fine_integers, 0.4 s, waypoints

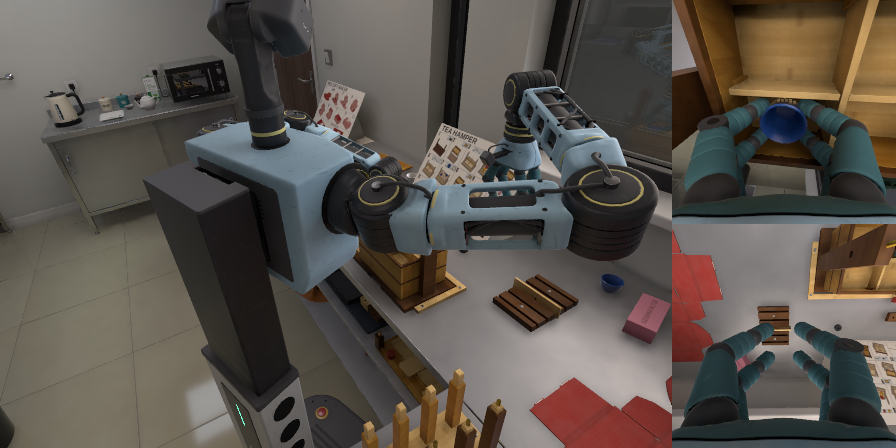R 412 -299 337, 0 0 -100, 33 94 0, 21, tips 18 -18 131, 19 19 131, -19 18 131, -19 -19 131. L 386 27 111, 2 11 -99, -34 -93 -11, 28, tips 19 22 130, 19 -22 131, -19 -24 131, -19 22 131. Base. Camera -314 -538 753, 58 61 -54, 69 -72 -9
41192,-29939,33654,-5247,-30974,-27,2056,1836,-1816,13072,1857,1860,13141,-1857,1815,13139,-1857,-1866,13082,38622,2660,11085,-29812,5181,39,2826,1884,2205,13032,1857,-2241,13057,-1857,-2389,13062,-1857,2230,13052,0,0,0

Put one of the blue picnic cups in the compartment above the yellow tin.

41219,-29936,33633,-5247,-30969,-18,2052,1836,-1806,13070,1857,1853,13146,-1857,1807,13143,-1857,-1872,13076,38552,2674,10941,-29820,5185,28,2683,1887,2306,13029,1857,-2344,13056,-1857,-2491,13062,-1857,2341,13052,-4,-11,0
